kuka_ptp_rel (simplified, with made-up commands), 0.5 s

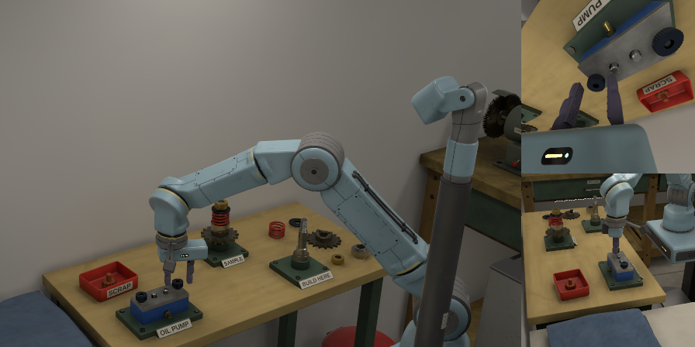R joints -43 39 -3 82 -16 69 43, 497 389 87, 1 1 -100, 37 93 1, 37. Torso joints 450. Base. Camera -824 1228 1029, 71 -58 -40, -61 -79 6

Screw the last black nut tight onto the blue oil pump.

PTP_REL {A1 9.05, A2 -1.58, A3 15.57, A4 4.13, A5 -10.34, A6 -2.04, A7 -53.10}
